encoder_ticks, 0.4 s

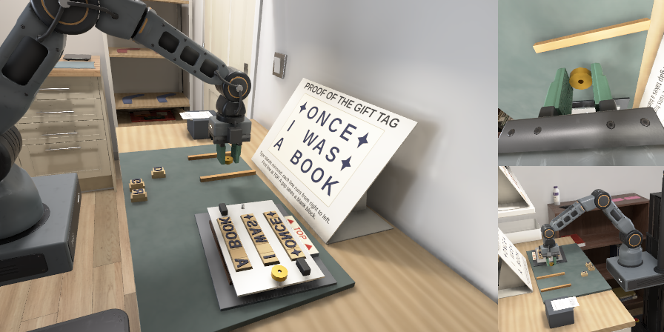R joints -1 29 91 1 60 -89, 553 7 89, 0 1 -100, 100 -2 0, 27. Torso joints 458. Base. Camera 303 -653 421, 38 81 -45, 92 -39 8
2041,2383,3085,2054,2727,1041,27,458,0,0,2048

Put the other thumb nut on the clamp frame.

2195,2378,3077,2049,2741,398,14,458,0,0,2048
